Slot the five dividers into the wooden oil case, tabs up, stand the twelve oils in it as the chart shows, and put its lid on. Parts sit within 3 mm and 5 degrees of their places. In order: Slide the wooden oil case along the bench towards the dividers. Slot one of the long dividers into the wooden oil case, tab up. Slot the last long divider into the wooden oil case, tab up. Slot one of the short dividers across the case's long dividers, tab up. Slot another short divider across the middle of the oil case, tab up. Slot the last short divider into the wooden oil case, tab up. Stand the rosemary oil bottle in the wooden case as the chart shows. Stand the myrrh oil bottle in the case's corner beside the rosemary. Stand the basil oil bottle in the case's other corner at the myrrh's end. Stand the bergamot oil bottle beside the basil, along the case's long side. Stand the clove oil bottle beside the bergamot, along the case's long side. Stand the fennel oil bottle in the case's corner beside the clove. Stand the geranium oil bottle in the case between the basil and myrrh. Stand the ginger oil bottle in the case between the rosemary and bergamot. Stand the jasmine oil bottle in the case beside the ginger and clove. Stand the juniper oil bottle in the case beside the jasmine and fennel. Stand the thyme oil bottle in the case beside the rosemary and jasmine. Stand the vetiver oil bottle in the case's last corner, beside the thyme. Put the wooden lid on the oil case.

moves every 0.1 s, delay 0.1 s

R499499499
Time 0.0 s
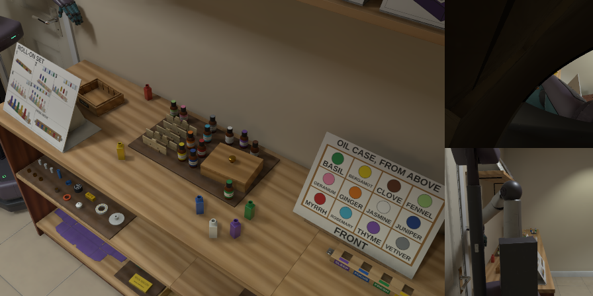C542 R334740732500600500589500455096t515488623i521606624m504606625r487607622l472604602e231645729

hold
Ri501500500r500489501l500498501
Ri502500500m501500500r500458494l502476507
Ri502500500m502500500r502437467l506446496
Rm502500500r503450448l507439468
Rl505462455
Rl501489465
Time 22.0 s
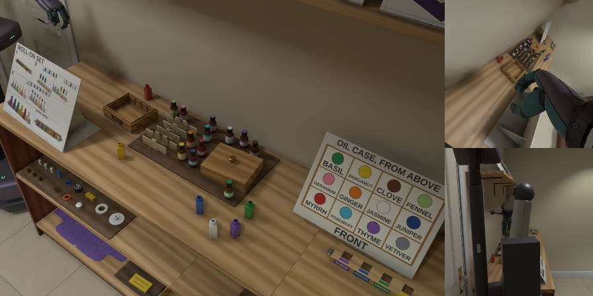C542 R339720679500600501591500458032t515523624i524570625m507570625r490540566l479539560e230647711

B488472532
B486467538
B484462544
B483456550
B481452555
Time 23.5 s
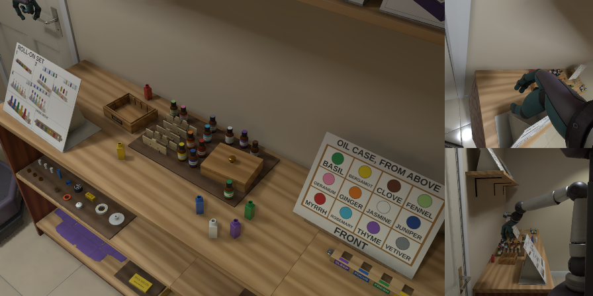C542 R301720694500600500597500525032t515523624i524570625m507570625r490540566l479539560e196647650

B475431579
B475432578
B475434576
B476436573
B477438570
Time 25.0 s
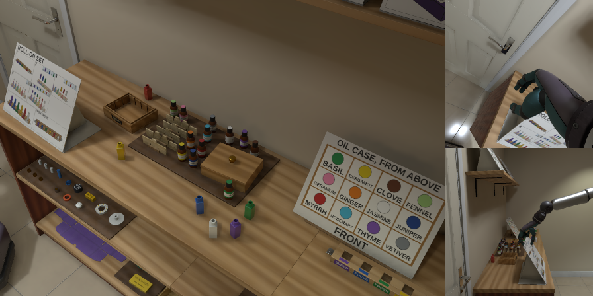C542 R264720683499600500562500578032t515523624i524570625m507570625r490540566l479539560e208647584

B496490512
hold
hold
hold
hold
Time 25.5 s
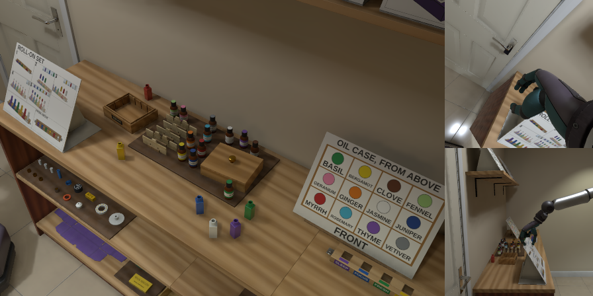C542 R263720683499600500560500580032t515523624i524570625m507570625r490540566l479539560e209647583

R500499498
hold
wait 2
B500499500
B500495500
B501489500
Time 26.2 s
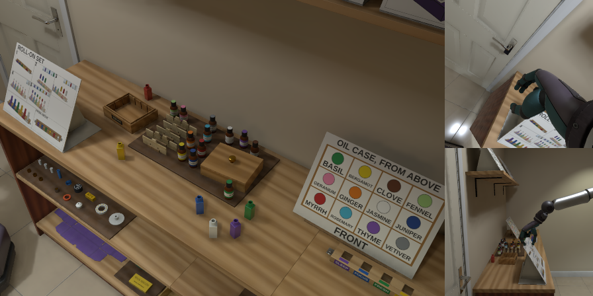C542 R263720683500600500560500580032t515523624i524570625m507570625r490540566l479539560e209647582

B502482500
B503476500
B503470500
B503465500
B503460500
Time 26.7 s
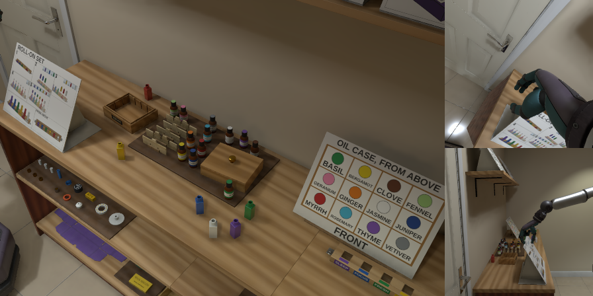C542 R273720677500600500560500580032t515523624i524570625m507570625r490540566l479539560e221647575

B504454500
B505449500
B505445500
B505441500
B506437500
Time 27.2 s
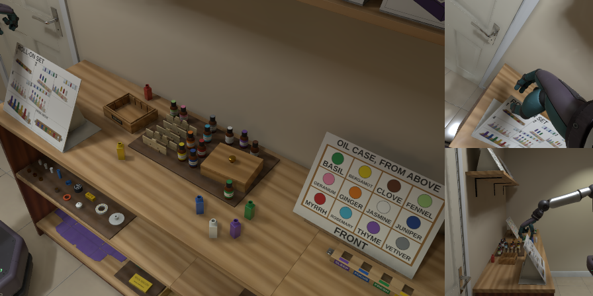C542 R296720663499600500560500580032t515523624i524570625m507570625r490540566l479539560e245647560

B506434500
B506432500
B506430500
B507428500
B507426500
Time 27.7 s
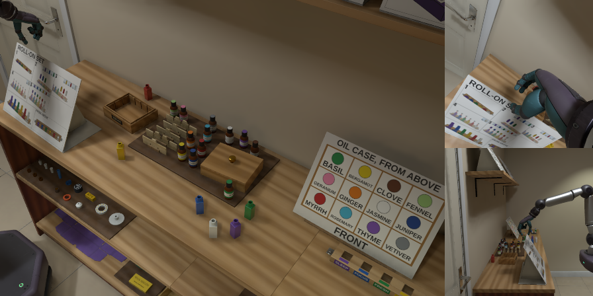C542 R327720643500600500560500580032t515523624i524570625m507570625r490540566l479539560e276647541

B507426500
B507426500
B507426500
B506427500
B506429500
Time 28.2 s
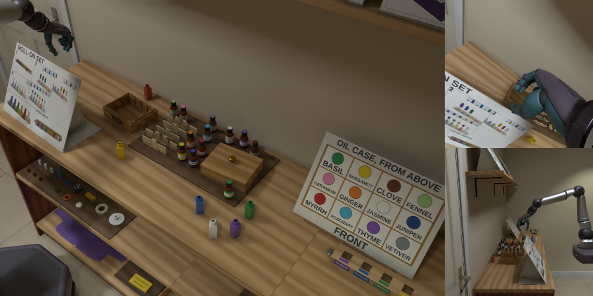C542 R362720622499600500560500580032t515523624i524570625m507570625r490540566l479539560e311647520

B506431500
B506434500
B506437500
B506440500
B505444500
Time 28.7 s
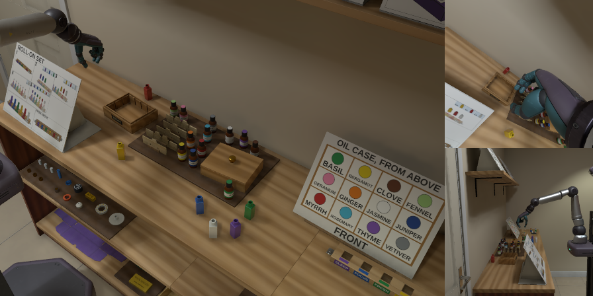C542 R392720603499600500560500580032t515523624i524570625m507570625r490540566l479539560e341647502

B505448500
B504453500
B504458500
B503464500
B503470500
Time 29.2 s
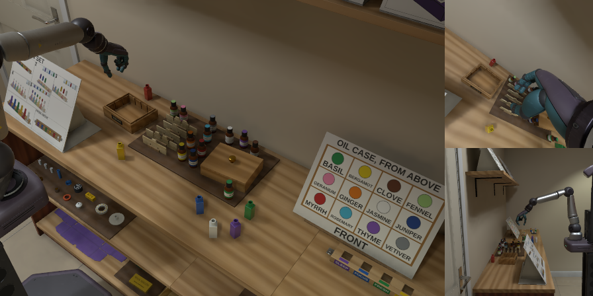C542 R415720590499600500560500580032t515523624i524570625m507570625r490540566l479539560e362647489

B502475500
B502481500
B501487500
B501494500
hold
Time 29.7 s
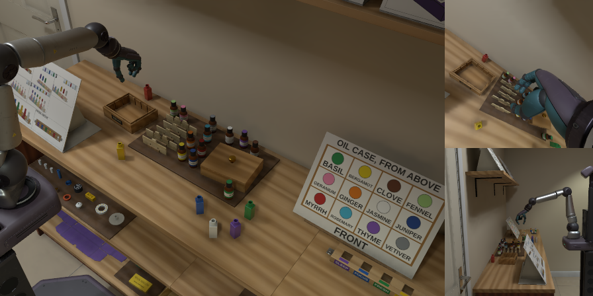C542 R424720584499600500560500580032t515523624i524570625m507570625r490540566l479539560e369647484

hold
hold
hold
R501501498m500499500
R507509498t500510500i500490500m500495500
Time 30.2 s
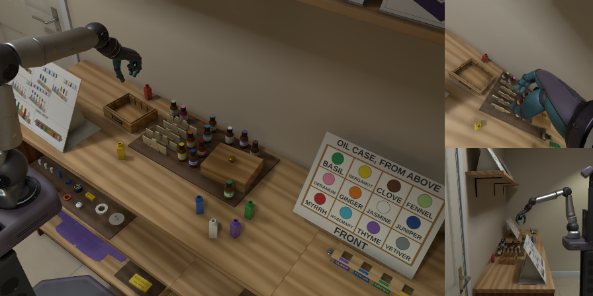C542 R423720584499600500560500580032t515523624i524570625m507570625r490540566l479539560e369647484

R514520498501500499500
R525534498t500503500i500495500m500495500
R534545498502501499500t500502500i500498500m500495500
R540553497502501498500t500498500m499500500
R541556497502501498500t501505499i500496499m500499499r500500499l500500499
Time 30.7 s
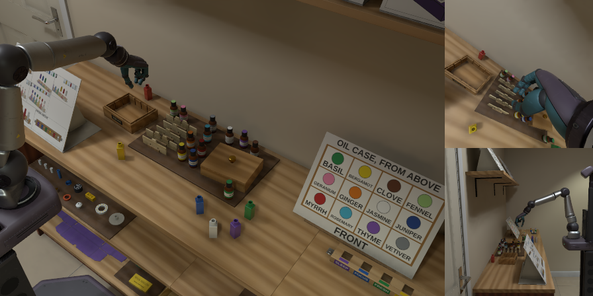C542 R432731584500600501561499579017t515530624i524562625m507563625r490540566l479539560e380650487

R541557496502501498500t500502500i500499500m500498500r499500500l501500500
R539557496503501498500t501506499i499497499m500496499r500500499l500500499
R533554497t501512496i499494498m500493498r500500497l500500498
R525549497502500498500t500501500i500499500m500499500r500500501l500500501
R514538498t500506498i500498499m500498499r500501499l500500499
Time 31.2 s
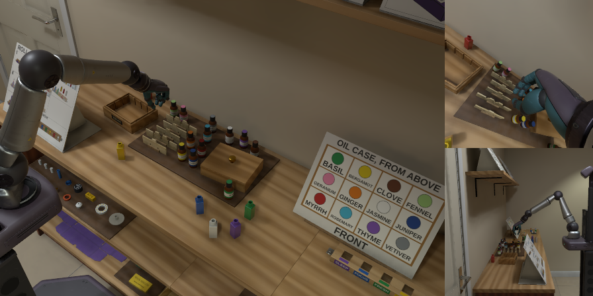C542 R448754583502600504562495579002t516540622i523556624m506558623r490540564l479539558e395658493

R507528498t499493503i501505502m500503502r500500502l500500501
R502517499r500500501
R500510499
R500505499i500501500
hold
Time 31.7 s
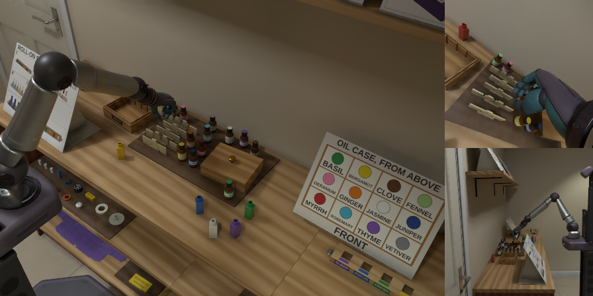C542 R451764583503600505561494579012t515534624i524561626m506561625r490540566l478539559e397660497

hold
hold
R499511500
R499524501
R499541502
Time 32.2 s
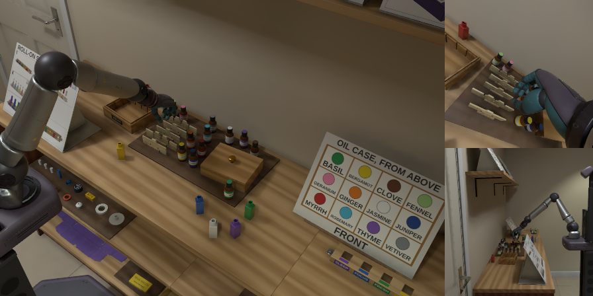C542 R451767583504600505561494579013t515533625i524561625m506561625r490540566l478539559e398661499

R500552503500499500500
R500553502
R500547501
R499535499
R499525499
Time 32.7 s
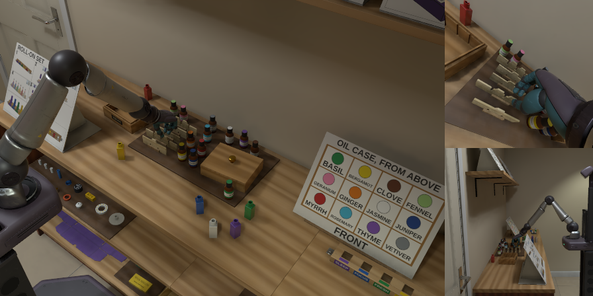C542 R451787584503600505561494579013t515533625i524561625m506561625r490540566l478539559e401668514

R499515499
R500507499
hold
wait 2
Rt500506500i500495500m500495500
hold
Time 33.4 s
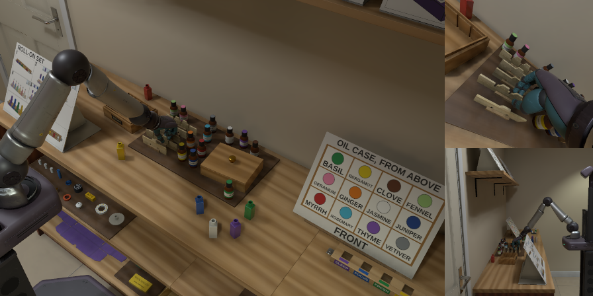C542 R451791584503600505561494579012t515533625i524561625m506561625r490540566l478539559e401670517

Rt500506500i500494500m500494500
Rt500505500i500494500m500494500
R499497499t500501500i500494500m500494500
R499487499t500505498i499498499m500498499
R498475501t501511496i498498498m499498497r500500498l501500498
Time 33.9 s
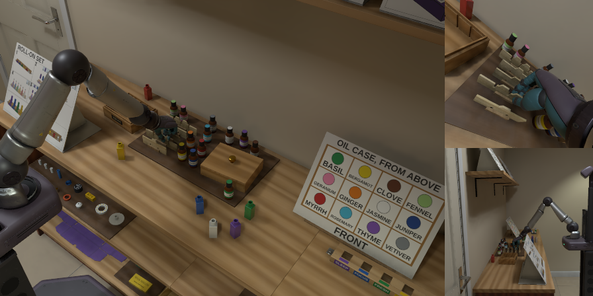C542 R451790584504600505561494579001t515537626i525553627m507553627r490540566l478539559e401670516

R492461510t502515494i498497497m499497496r500500497
R484453521500501500500t502513495i499496497r500500497l501501497
R474456535500502500500t502513496i499493497m500493498r500500497
R466465546500503500500t501511497i499491497r500500497l501500498e467488520
R460474553500503500500r500500497l500500498e465495530
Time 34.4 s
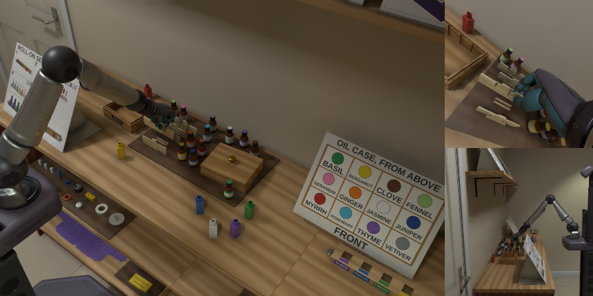C542 R446775592504600505562494578000t515540624i524555626m506555625r490540562l479540556e392663515

R458480556500503500500e464499535
R457483558500503500500t501513496i498494498r500501497l500500498e465503536
R456484558500503500500e467507535
R456488558500503500500r500501498l500501498e470511536
R458494556500503499500e473515536
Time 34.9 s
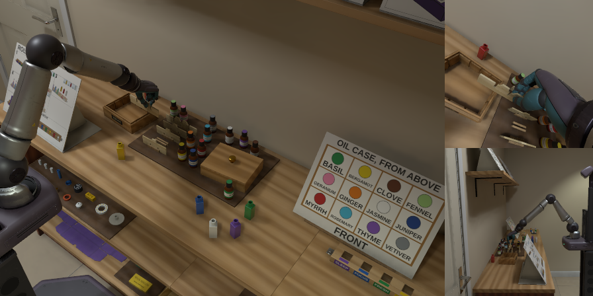C542 R429768615503600504565495576000t515540625i524554626m507554626r490541558l479540553e379664528

R464507548500503499500i499493497r500501498l500501498
R472520537
R483526522
R492523510r499502499l500501500
R497516502
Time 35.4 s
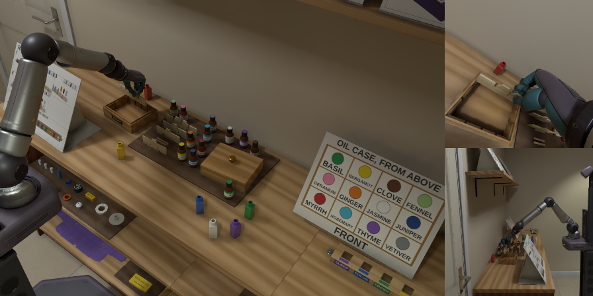C542 R417773632504600504567495574000t515540625i524554625m507554626r490542556l478541551e372671541

R500508499
R500504498
hold
hold
hold
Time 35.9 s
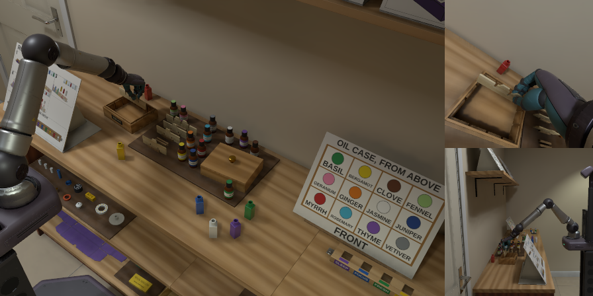C542 R417776633504600504567494574000t515540625i524554625m507554626r490543556l478542551e372673542

R500499499
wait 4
R501500497500501499500
R501500496499502499500
R500502496499502499500
R500503497499502499500
R500505498
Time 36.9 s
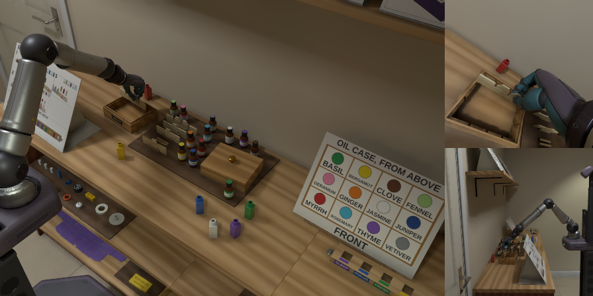C542 R417777632505600503569494572000t515540625i524554625m507554626r490543556l478542551e370673543

R501506498t502513495i498494498m499493496
R500507499
R500507499
R500508499
R500507498
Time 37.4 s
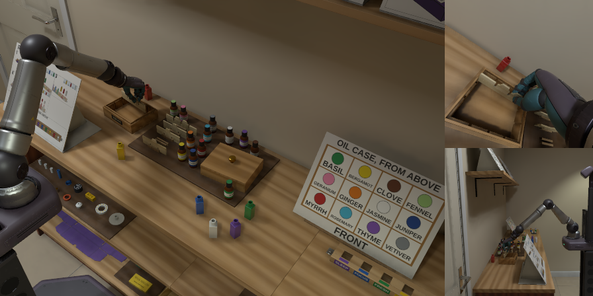C542 R417780632506600503569494572000t515540625i524554626m506554625r490543556l478542551e369675545

R500505498
hold
hold
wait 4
R500498499
R500496499
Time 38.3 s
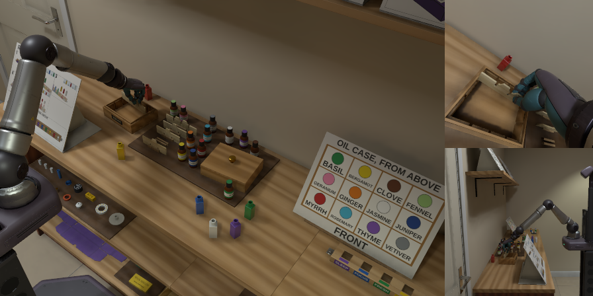C542 R417781632506600503569494572000t515540624i524554626m506554625r490543556l478542551e369675546

R500495499
R501495499
R501496498
hold
hold
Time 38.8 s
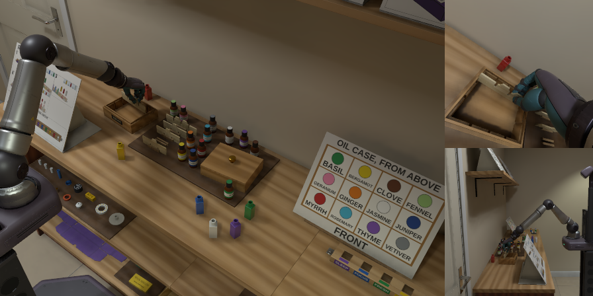C542 R417780632506600503569494572000t515540624i524554626m506554625r490543556l478542551e369674545

hold
R500499499
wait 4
R500499498502496501500
R500500498503494503500
R501501497503494503500
R501502498
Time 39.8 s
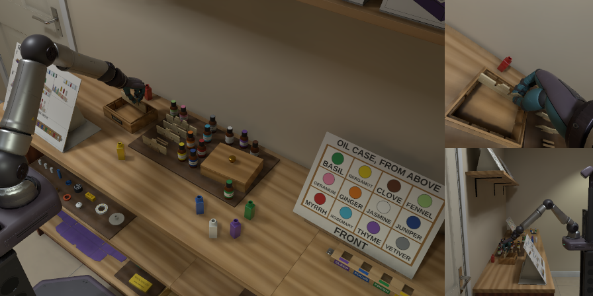C542 R417780632504600504566494575000t515540624i524554626m506554625r490543556l478542551e372674544

R500502499
R500503499
hold
R500501498
hold
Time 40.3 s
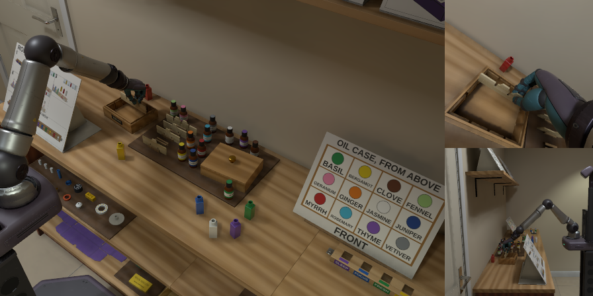C542 R417781632503600506565494576000t515540624i524554626m506554625r490543556l478542551e373674544

R500500498
hold
Rt501512496i498492497
hold
R500499499
hold
